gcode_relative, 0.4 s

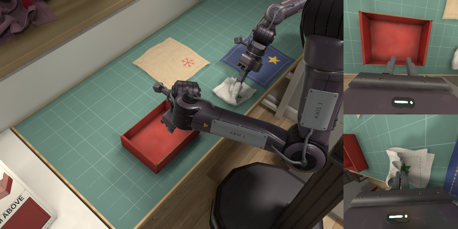R 348 -57 48, -1 54 -84, -7 -84 -53, 2. L 365 297 118, 21 -8 -97, -1 -100 8, 30. Base. Camera -25 783 979, 39 -47 -79, -74 -67 3

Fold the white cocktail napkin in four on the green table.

T1 G91 G1 X-1.5 Y-21.1 Z-10.7 A6.2 B0.4 C0.1 S0.0
